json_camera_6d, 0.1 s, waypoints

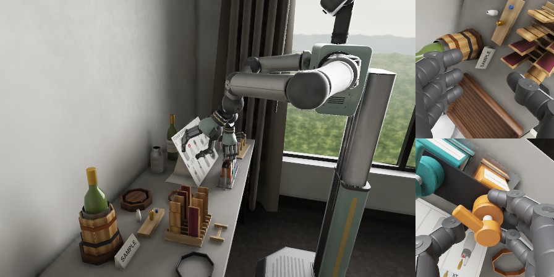R 103 103 1418, -4 93 36, 39 35 -85, 28, tips 0 -20 144, 23 12 146, 0 25 147, -23 11 144. L -60 45 998, -64 73 25, 76 56 33, 48, tips 0 34 145, 23 -32 147, 0 -32 147, -23 -32 147. Base. Camera 1533, 3 -93 -36
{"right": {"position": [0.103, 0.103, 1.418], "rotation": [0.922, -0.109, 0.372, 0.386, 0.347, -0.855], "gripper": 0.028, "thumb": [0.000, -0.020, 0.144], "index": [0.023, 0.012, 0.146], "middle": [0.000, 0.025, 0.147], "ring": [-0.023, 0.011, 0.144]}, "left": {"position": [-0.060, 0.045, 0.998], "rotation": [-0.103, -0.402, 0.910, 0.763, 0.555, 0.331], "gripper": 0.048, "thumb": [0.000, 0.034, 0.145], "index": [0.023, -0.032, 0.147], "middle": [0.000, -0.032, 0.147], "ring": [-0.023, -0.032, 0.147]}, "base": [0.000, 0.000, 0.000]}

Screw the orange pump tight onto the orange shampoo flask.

{"right": {"position": [0.104, 0.102, 1.417], "rotation": [0.978, -0.031, 0.206, 0.203, 0.364, -0.909], "gripper": 0.013, "thumb": [0.000, -0.005, 0.139], "index": [0.023, 0.006, 0.144], "middle": [0.000, 0.011, 0.144], "ring": [-0.023, 0.008, 0.144]}, "left": {"position": [-0.060, 0.045, 0.998], "rotation": [-0.101, -0.400, 0.911, 0.762, 0.558, 0.330], "gripper": 0.048, "thumb": [0.000, 0.034, 0.145], "index": [0.023, -0.032, 0.147], "middle": [0.000, -0.032, 0.147], "ring": [-0.023, -0.031, 0.147]}, "base": [0.000, 0.000, 0.000]}
